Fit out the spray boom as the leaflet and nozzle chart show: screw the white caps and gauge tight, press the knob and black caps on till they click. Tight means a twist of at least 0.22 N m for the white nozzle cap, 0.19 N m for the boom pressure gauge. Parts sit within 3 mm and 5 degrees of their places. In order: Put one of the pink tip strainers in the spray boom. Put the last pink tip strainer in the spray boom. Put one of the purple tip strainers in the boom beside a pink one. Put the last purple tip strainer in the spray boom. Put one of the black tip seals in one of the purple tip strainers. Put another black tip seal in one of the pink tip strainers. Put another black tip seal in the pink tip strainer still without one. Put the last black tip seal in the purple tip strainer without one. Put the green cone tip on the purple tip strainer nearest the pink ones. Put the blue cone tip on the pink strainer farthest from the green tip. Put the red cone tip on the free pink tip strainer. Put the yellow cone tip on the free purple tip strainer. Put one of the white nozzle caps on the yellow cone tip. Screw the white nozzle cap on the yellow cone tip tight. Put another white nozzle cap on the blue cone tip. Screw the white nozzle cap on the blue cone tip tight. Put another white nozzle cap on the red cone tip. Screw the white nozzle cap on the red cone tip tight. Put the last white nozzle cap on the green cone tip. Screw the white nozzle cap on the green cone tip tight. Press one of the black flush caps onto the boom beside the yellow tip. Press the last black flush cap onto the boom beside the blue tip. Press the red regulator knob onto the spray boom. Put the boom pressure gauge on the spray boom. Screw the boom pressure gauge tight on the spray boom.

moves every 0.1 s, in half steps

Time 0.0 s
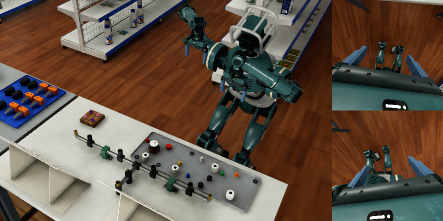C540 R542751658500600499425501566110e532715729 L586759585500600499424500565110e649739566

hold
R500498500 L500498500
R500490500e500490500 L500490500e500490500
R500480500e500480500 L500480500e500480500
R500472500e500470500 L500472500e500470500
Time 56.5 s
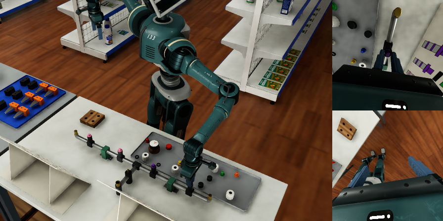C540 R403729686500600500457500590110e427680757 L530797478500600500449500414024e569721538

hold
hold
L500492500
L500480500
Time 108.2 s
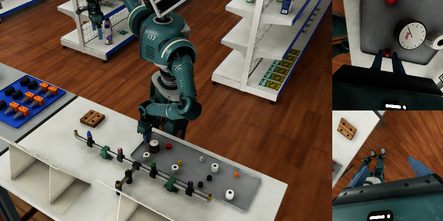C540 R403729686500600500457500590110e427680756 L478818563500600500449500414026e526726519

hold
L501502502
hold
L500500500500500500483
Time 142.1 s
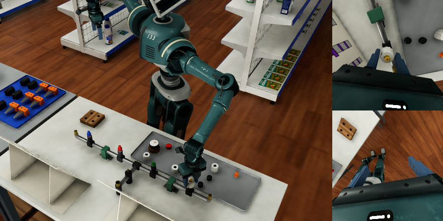C540 R403729686500600500457500590110e427680756 L530796477500600500583500556042e565707534

L500500500500392500500
L500500500500392500500
L500500500500394500500e499504498
L500500500500400500500
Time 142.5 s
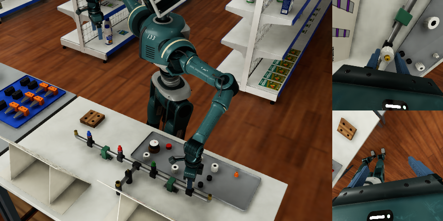C540 R403729686500600500457500590110e427680756 L530796477500600500518500598042e565706534

L500500500500436500500
hold
hold
L500500500500500500479
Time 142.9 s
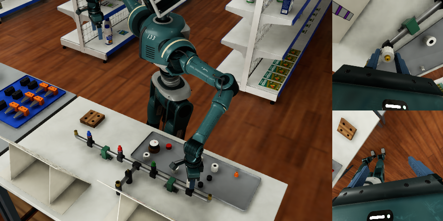C540 R403729686500600500457500590110e427680756 L530796477500600500490500600042e565706534

hold
hold
hold
L501500502500508500500
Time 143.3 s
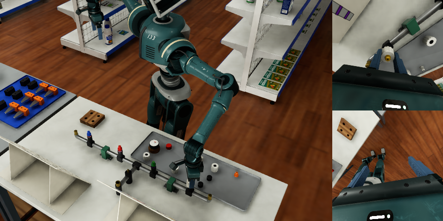C540 R403729686500600500457500590110e427680756 L530796477500600500490500599033e565706534

L501500502500544500500
L501500502502584499500
L501500502502604499500
L501500502500608500500e505506503
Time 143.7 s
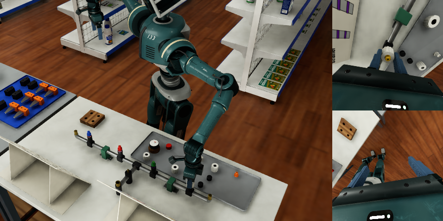C540 R403729686500600500457500590110e427680756 L530797477500600500540500592033e565706534

L501500502500610500500
L501500502502610499500
L501500504502610499500
L501500504500608500500
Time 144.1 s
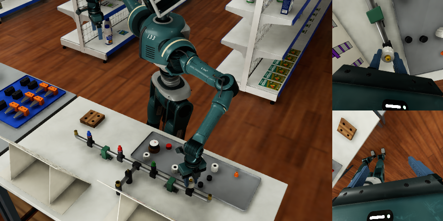C540 R403729686500600500457500590110e427680757 L530797477500600500594500535033e565707534

L501500504502608499500e502506501
L503500503501608498500
L503500503500608500500
L503500503500608500500
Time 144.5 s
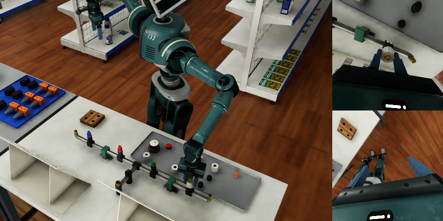C540 R403729686500600500457500590110e427681756 L530797477499600500590500457033e565708534

L503500503499610498500e502506499
L503500503499608498500
L505500503499608498500
L505500503499608498500
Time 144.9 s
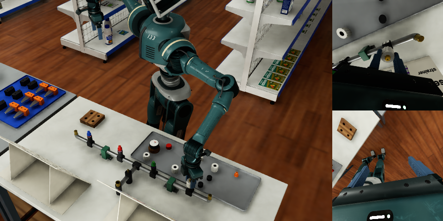C540 R403729686500600500457500590110e427680756 L530797477499600500532500405033e566708534

L504500501499610498500e502508499
L504500501499610498500
L504500501499608498500
L504500501499608498500
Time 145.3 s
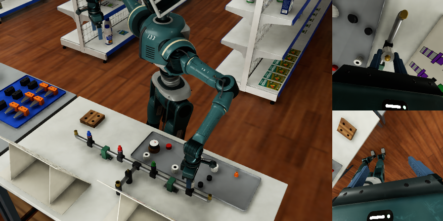C540 R403729686500600500457500590110e427681756 L530797477500600500454500411033e566709534

L504500501499608498500
L504500499499608498500e505506503
L504500499500608500500
L504500499500608500500
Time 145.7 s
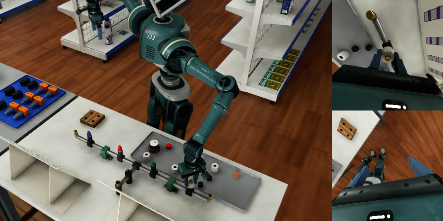C540 R403729686500600500457500590110e427680757 L530797478500600500404500471033e566710534

L504500499500608500500
L502500499500600500500
L502500499500564500500
L502500499500524500515
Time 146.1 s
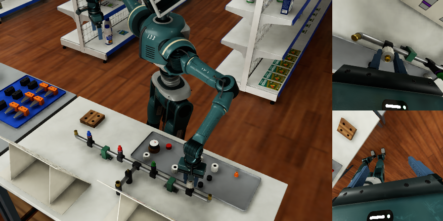C540 R403729686500600500457500590110e427680757 L530797478500600500406500534032e566709534

L502500499500502500510
hold
hold
hold
hold
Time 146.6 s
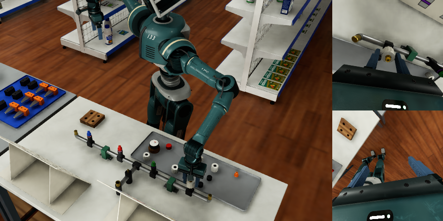C540 R403729686500600500457500590110e427680757 L530797478500600500407500538042e566709534

L500500500500456500500e505508503
L500500500500412500500
L499498498498394501500
L500500500498392501500
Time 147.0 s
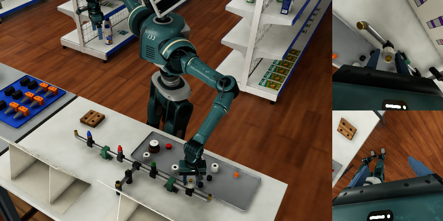C540 R403729686500600500457500590110e427681756 L531797477500600500401500488042e566709534

L498500501500392500500
L500500500500392500500
L500500500500392500500e502502501
L500500500500392500500
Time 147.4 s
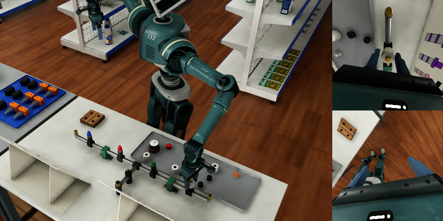C540 R403729686500600500457500590110e427680756 L530797478500600500440500420042e566709534

L500500500500392500500
L500500500500392500500
L498500501498392501500
L500500500498392501500e502500501
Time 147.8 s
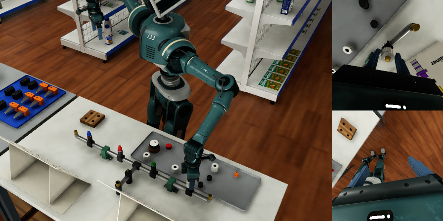C540 R403729686500600500457500590110e427680756 L530797477500600500516500401042e565708534

L500500500500392500500
L500500500500392500500
L500500500500392500500e500498500
L500500500500394500500
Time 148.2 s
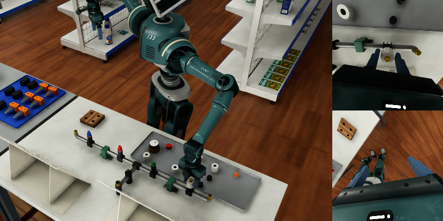C540 R403729686500600500457500590110e427680756 L530797478500600500582500442042e565708534

L500500500500392500500
L500500500500392500500e500500500
L500500500500392500500
L500500500500394500500
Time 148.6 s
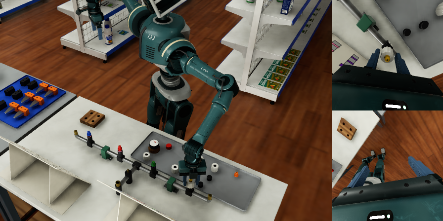C540 R403729686500600500457500590110e427681756 L530797477500600500598500519042e565707534

L500500500500392500500
L500500500500392500500e502502501
L500500500500392500500
L500500500500394500500
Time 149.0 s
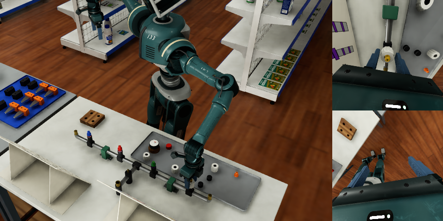C540 R403729686500600500457500590110e427680756 L530797477500600500555500583042e565707534

L501502502499392498500
L500500500500398500500
L500500500500436500500
hold
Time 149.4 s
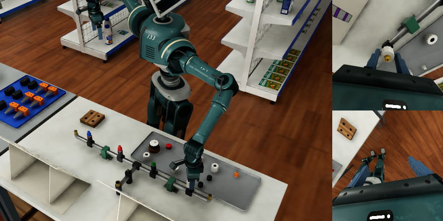C540 R403729686500600500457500590110e427680756 L531797477500600500492500600042e564706533

hold
L500500500500500500479
hold
hold
hold
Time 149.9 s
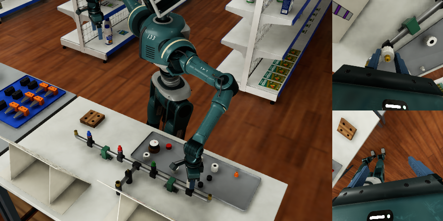C540 R403729686500600500457500590110e427680756 L530797477500600500490500600035e564706533

hold
hold
L499500502500508500500
L498500501500546500500e505508503
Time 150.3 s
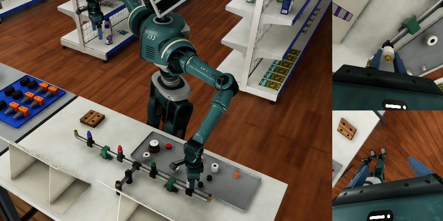C540 R403729686500600500457500590110e427680756 L530797477500600500496500600032e564706533

L499500502502588499500
L499500502502608499500
L499500502502614499500
L499500502502614499500
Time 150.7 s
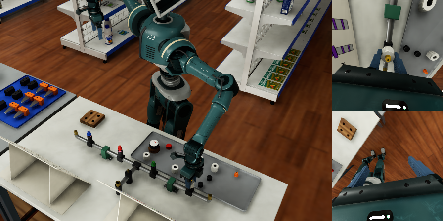C540 R403729686500600500457500590110e427680756 L530797477500600499568500573032e565707533

L499500504502614499500e502506501
L501500504502612499500
L501500504502612499500
L501500504502614499500
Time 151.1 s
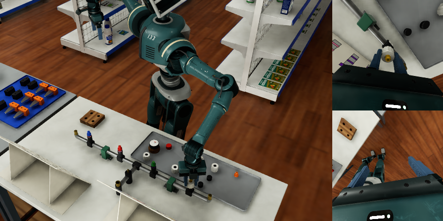C540 R403729686500600500457500590110e427681756 L530797477500600500600500500032e565707534

L501500504499614498500e502506499
L503500505499614498500
L503500505499612498500
L503500503499612498500
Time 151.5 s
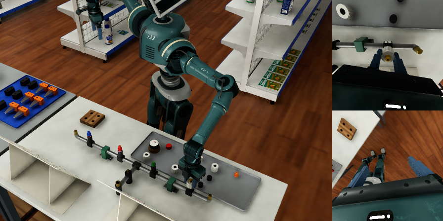C540 R403729686500600500457500590110e427680756 L530798477499600500567500426032e565708534

L505500503499614498500e502502501
L505500503499614498500
L505500503499612498500
L507500502499612498500e505504503
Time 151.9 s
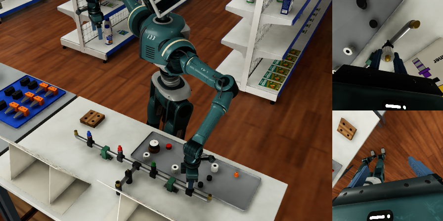C540 R403729686500600500457500590110e427680757 L530798477500600500490500400032e565708534

L506500500499614498500
L506500500499614498500
L506500500500608500500
L506500498500578500500e505506503
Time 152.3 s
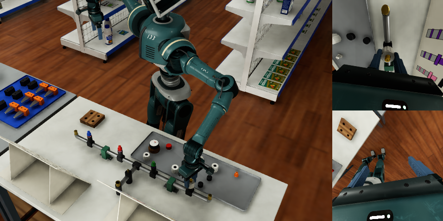C540 R403729686500600500457500590110e427680757 L530798478500600500422500437032e565709534

L506500498500550500500
L504500499500536500500
L504500499500532500500
L504500499500530500500
